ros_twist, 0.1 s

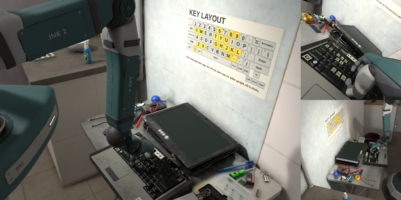R 322 343 35, -10 6 -99, 76 65 -4, 15, tips 17 26 106, 17 68 108, 7 43 74. Base. Camera 387 -313 695, -4 86 -51, 100 5 0

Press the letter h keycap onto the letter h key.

twist: {linear: {x: -0.006, y: -0.006, z: 0.002}, angular: {x: -0.03, y: 0.01, z: -0.04}}
gripper: {position: 0.014}
thumb: {thumb_x: 0.000, thumb_y: 0.000, thumb_z: 0.000}
index: {index_x: 0.000, index_y: 0.000, index_z: 0.000}
middle: {middle_x: 0.000, middle_y: 0.000, middle_z: 0.000}
cmd_vel: {linear: {x: 0.000, y: 0.000}, angular: {z: 0.00}}
